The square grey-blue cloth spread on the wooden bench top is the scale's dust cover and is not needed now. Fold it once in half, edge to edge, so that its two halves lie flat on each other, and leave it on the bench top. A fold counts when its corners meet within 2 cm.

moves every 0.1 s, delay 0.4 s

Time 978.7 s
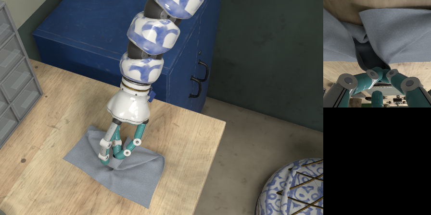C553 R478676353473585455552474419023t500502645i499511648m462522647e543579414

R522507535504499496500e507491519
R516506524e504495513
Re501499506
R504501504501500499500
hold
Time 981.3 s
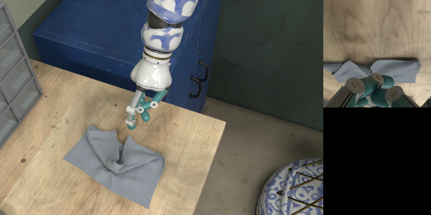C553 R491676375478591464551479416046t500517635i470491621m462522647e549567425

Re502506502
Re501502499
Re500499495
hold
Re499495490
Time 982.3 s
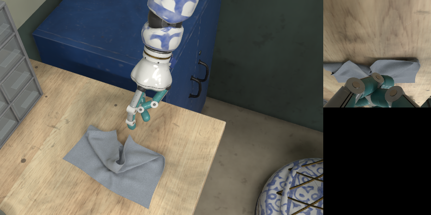C553 R491676375478590463551478417046t500517635i470491621m462522647e551568425

hold
hold
hold
R497499495505496500500t500483508i524509518m521488500
R494500490509493499500t500463512i546524525m518489500e484495477
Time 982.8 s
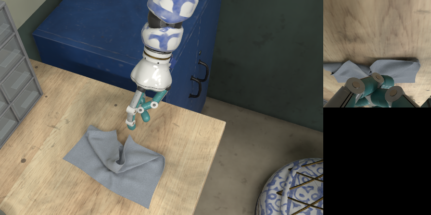C553 R491676374478590463551478417046t500517635i470491621m462522647e551567422

R492500484512490498500t500466510i546521524e480495470
R492500484513490498500t500478504i534517514e481500471
R492501485513489498500t500489501i519506505e483503472
R492501486513490498500t500495500e485509473
R491501486513490498500t500497500
R489500485513490499500
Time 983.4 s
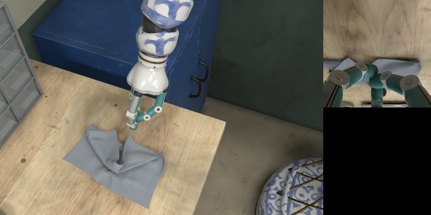C553 R489676372481593469556484419014t500487646i501506642m478513647e547565417

R491502486513489498500i501500500
R491502486513490498500
R492505489510492498500
R495509492506495499500e499527482
R497508497e499517491
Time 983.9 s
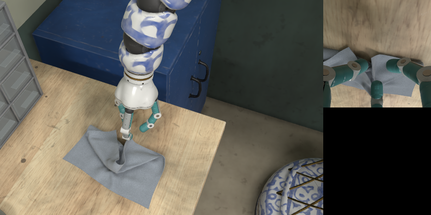C553 R485676366488598484567496426030t500477647i520512646m479511647e541568405

Re499506495
hold
hold
hold
hold
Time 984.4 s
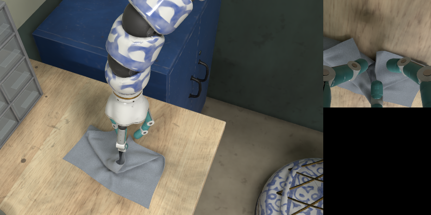C553 R482679362493600495575502434031t500477647i520512646m479511647e539579396

hold
hold
R501499501
hold
hold
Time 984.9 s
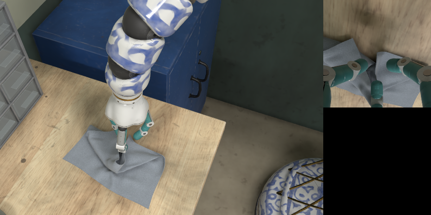C553 R482679362492600495575503434031t500477647i520512646m479511647e539579396

hold
R505500500501492499500
R508502500502484499500
R507506500503479498500
R503509500503479498500
R500512500502486499500
R502516501
R500512501
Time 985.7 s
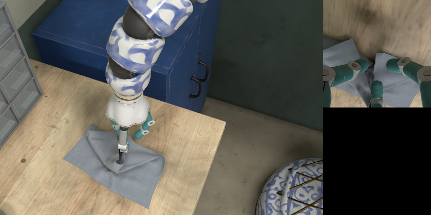C553 R483680363493600496580503440031t500477647i520512646m479511647e540579396

R502510501500499500500
R502506500
hold
hold
hold
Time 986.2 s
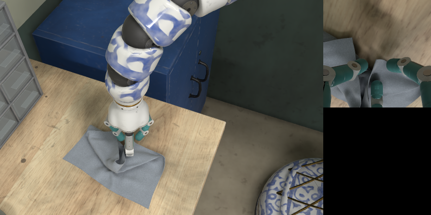C553 R484685363496600497590503456031t500477647i520512646m479511647e541590395

hold
Rt500505500i496498500m505498500
hold
Rt500505500i496498500m505497500
Rt500505500i496497500m505497500
Rt500505500i496497500m505497500
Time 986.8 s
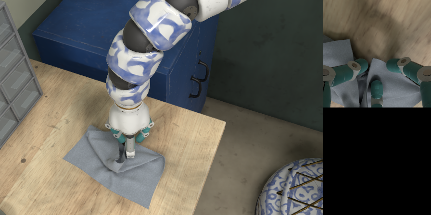C553 R484686363496600497590502456031t500477647i520512646m479511647e541591394

Rt500505500i496497500m505497500
Rt500505500i495498500m505497500
Rt500505500i495498500m505497500
Rt500505500i495498500m506497499
Rt500505500i495497500m506497499
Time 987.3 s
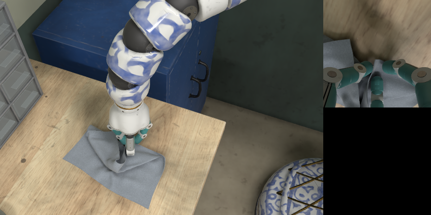C553 R484686363496600497590503456015t500485647i514508647m487507647e541591394

Rt500505500i495497500m506497500
Rt500506499i495497499m506496499
Rt500504499i494496499m507495498
Rt500503498i493496498m503497497
Ri494496498
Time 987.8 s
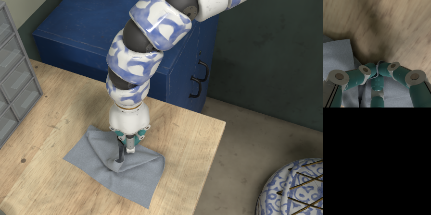C553 R484686363496600497590503456003t500491648i508505647m492505648e541591394

Rt500513493i487492491m515490490
Rt500522488i477487482m525484482
Rt500528483i470483474m531481474
Rt500527483
hold
R501498500
R501494499500502500500
R501488497500505500500
R503482494499510501500e499482503
R504480491498514501500e499476502
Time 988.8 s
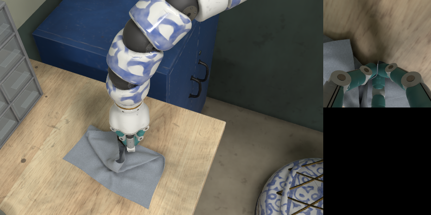C553 R484686363496600497590502456000t500492648i506504648m496505648e541591394

R505484493498512501500e500479503
R502489496e500488501
R502496499500503500500e500498500
Re500504500
R502500500
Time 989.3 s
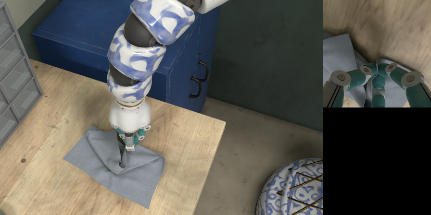C553 R484681361495600496584503446000t500492648i506504648m496505648e541586395

R501499500
hold
hold
hold
hold
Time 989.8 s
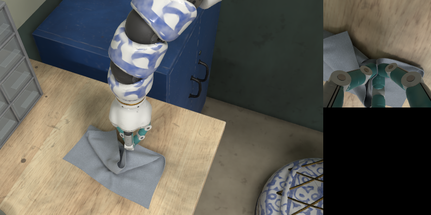C553 R485680360494600496582503442000t500492648i506504648m496505648e541583395

R500499499
hold
hold
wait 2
R501490496499507501500
R502482491498513501500
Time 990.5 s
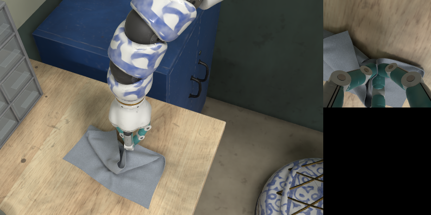C553 R484680360494600496582503442000t500492648i506504648m496505648e541583395

R505477485497519502500
R509479479497521501500
R512484474497522501500
R513488470496523501500
R514495469496523501500
R514500471496523501500e508488477
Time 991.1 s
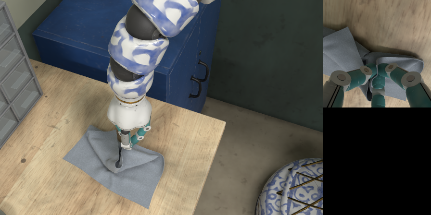C553 R484675357492600495575503433000t500492648i506504648m496505648e541579394

R514506473496522501500
R513508474496522501500
R510510475495522501500
R510512480496521500500
R507509486497515501500
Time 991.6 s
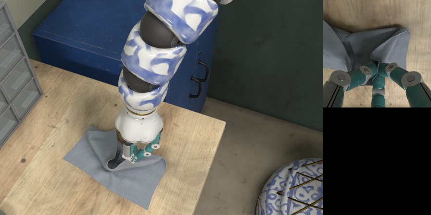C553 R490672345489599493546499411000t500492648i507504648m496505648e546571385

R504504492498508501500
Ri470483474
hold
hold
hold
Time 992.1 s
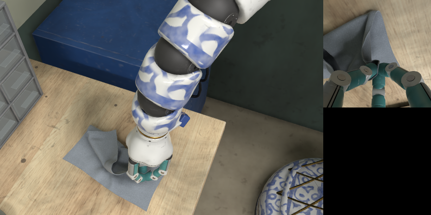C553 R493676336486599491521495402000t500492648i507504648m496505647e548572379

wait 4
R501504493498508501500
R500508486496515502500
R501513481494519503500
R501515482493520503500
R502515484493519503500
R502515487494517502500e503508487
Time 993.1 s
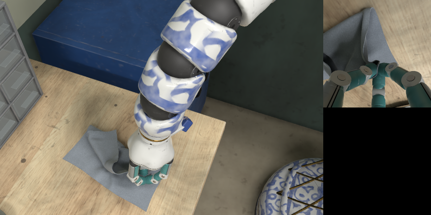C553 R493676335485598491517493402000t500492648i507504648m496505647e548572378

R502512491496513501500
R502510494498509500500
R502506498499505500500
hold
hold
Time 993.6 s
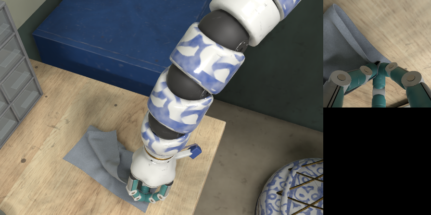C553 R493683328479597487491485402000t500492648i507504648m497505647e550576372

hold
R501499500
hold
hold
R501499500
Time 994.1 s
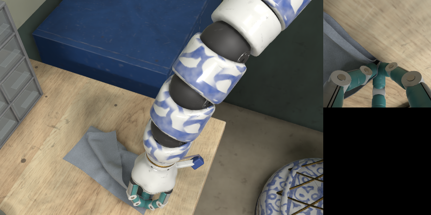C553 R493686327478597487483483403000t500492648i507504648m497505647e551578370

hold
Rt500523485i473485477m525482478
Rt500509492i487493488m510491489
Rt500493498i504503497m492501498
Rt500488499i510506499m486505500
Rt500487500i512507500m484506501
Ri510506502m489505502
Rt500498501i504502501m496502501
hold
R500499497t500501500
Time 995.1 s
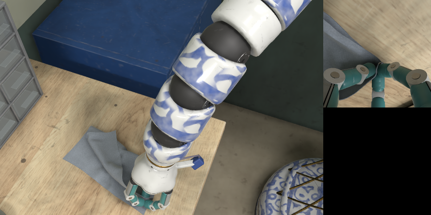C553 R493686327478597487483483403013t500484646i512507646m489507646e551578370

R498499491
R497499486
R497499483
R496499481
R495499482e508532490
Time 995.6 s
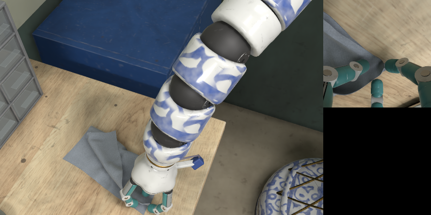C553 R493685326478597487483483403026t500479647i518510647m482510647e551578370

R495497484e507522487
R497492487e504506487
R497483492500499501500e500486491
R498478499500497502500e494470500
R498475504500495503500e492460505
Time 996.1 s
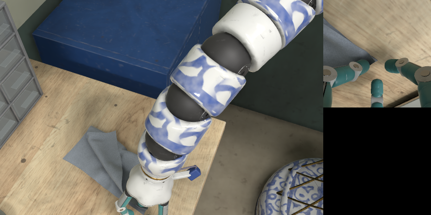C553 R491685319478597487483483403026t500479646i518510647m482510647e554591366

R499476509500494504500e493460511
R501482508e495474510
Re498489508
R502496503500499500500
hold
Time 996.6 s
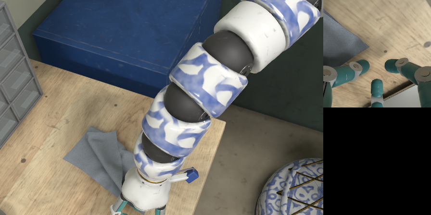C553 R489679317477596486486482403026t500479646i518510647m482510647e552583365

hold
R501499500
hold
hold
R501498500e499499500
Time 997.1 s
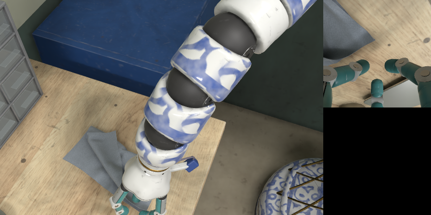C553 R489675319475596485490482402026t500479646i518510647m482510647e552575368

hold
Re499498500
Re499498500
Re499499500
Re500501500
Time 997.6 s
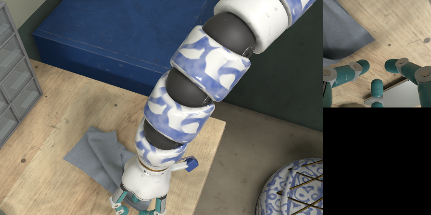C553 R489675319475596485490482402026t500479646i518510647m482510647e551576368

Re500503501
Re501503500
R502499500e501503501
hold
Re500505500
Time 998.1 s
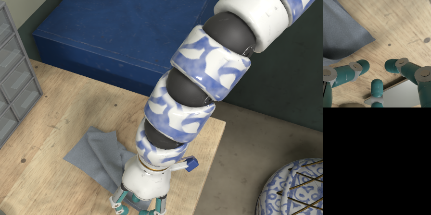C553 R489675319475596485490482402026t500479646i518510647m482510647e551575367

R501500500
hold
hold
hold
Rt500507501i494497500m493504500
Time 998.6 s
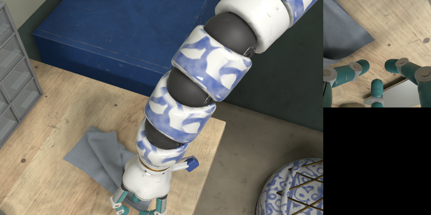C553 R489675319475596485490482402026t500479646i518510647m482510647e552575367

Rt500507500
Rt500506500m492505500
R501499501m491505500
Rm491505500
Rm491505500
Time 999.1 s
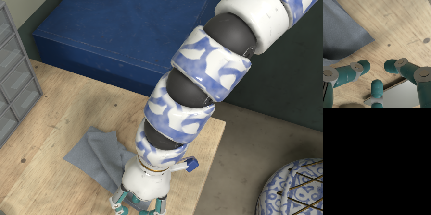C553 R489675319475596485490482402024t500482647i516509647m479512647e552576367

Rm490506500
Rm490506500
hold
hold
hold
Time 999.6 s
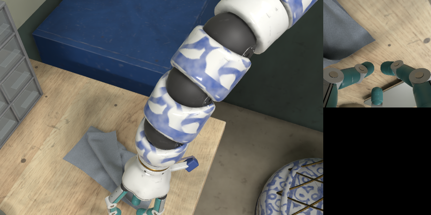C553 R489675319475596485490482402028t500486647i512507647m467519647e552576368

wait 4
R502499501
hold
hold
R501499500
hold
hold
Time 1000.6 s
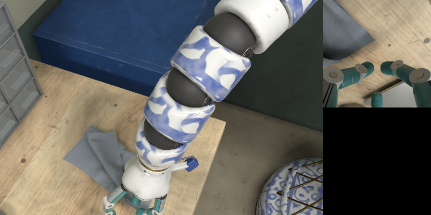C553 R489675319475596485490482402035t500486647i512507647m458524647e552576368

R499497510500498501500e499498512
R497495521499495502500e497498525
R495494534499492502500e495496537
R493494542499490502500
R493497546499489503500
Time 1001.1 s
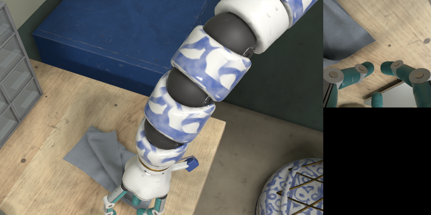C553 R489675319475596485491482402035t500486647i512507647m458524647e552576368

R492499548498489503500
R492501548498489503500
R492502549498489503500
R492503549499488503500
R492504550498488503500
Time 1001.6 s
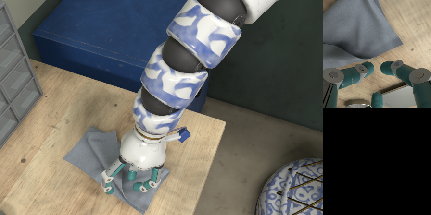C553 R486673334473594481503481402035t500486647i512507647m458524647e551573381

R491506553498487503500
R491508554498487503500
R491509553498487503500
R492510548498488503500e497521554
R492511543498490503500
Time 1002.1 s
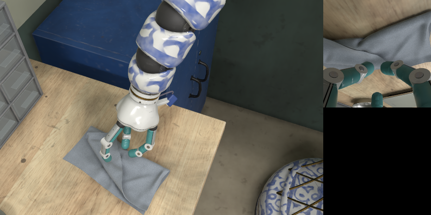C553 R482675356472593474521480404035t500486647i512507647m458524647e550578408

R494514532498493502500
R496517517499496501500
R496518505
R496517499
R498514496
